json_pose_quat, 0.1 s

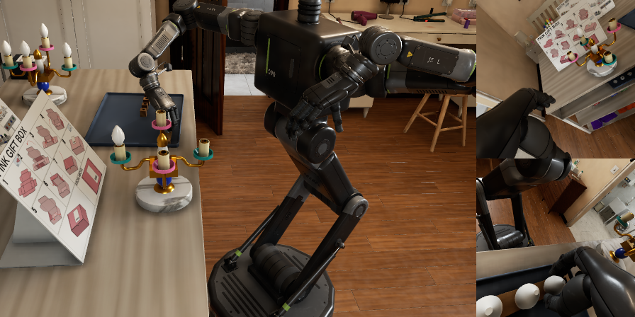R 297 -314 903, 0 0 -100, -28 96 0, 27, tips 15 24 124, 24 66 125, 6 67 125, -10 40 65, -21 39 59. L 235 340 1184, 1 0 -100, -94 34 -1, 96, tips 15 12 123, 21 -106 124, 4 -106 125, -13 -107 122, -28 -104 102. Base. Camera 888 991 1652, -48 -70 -52, -84 54 5
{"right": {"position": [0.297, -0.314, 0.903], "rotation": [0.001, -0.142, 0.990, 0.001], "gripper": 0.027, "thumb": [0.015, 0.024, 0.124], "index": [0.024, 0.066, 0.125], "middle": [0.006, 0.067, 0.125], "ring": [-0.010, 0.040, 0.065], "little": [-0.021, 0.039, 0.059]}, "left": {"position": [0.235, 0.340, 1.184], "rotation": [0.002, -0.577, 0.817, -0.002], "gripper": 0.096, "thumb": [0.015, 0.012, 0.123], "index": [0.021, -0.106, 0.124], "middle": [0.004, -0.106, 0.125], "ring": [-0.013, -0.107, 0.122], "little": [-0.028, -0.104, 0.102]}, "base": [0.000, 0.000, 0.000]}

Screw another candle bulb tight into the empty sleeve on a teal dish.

{"right": {"position": [0.297, -0.314, 0.902], "gripper": 0.011, "thumb": [0.016, 0.036, 0.121], "index": [0.023, 0.061, 0.123], "middle": [0.006, 0.062, 0.124], "ring": [-0.010, 0.040, 0.063], "little": [-0.021, 0.039, 0.057]}}
